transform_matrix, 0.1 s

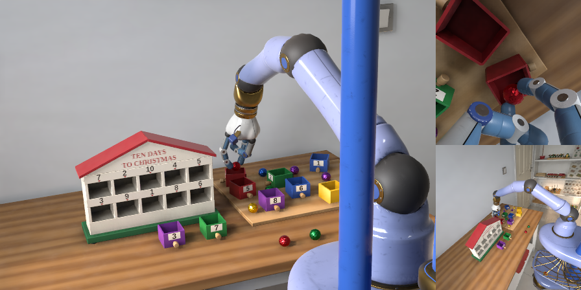R 701 66 72, 22 9 -97, 90 37 23, 30, tips 0 29 102, 19 10 149, -18 10 149. Base. Camera -856 625 683, 90 -29 -32, -32 -95 -5
matrix: -0.376 0.901 0.217 0.701 0.927 0.366 0.086 0.066 -0.002 0.234 -0.972 0.072; gripper: 0.030; thumb: 0.000 0.029 0.102; index: 0.019 0.010 0.149; middle: -0.018 0.010 0.149
base: 0.000 0.000 0.000

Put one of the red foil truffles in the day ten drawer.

matrix: -0.376 0.901 0.218 0.702 0.927 0.366 0.086 0.065 -0.002 0.234 -0.972 0.064; gripper: 0.027; thumb: 0.000 0.028 0.102; index: 0.016 0.009 0.149; middle: -0.015 0.009 0.149
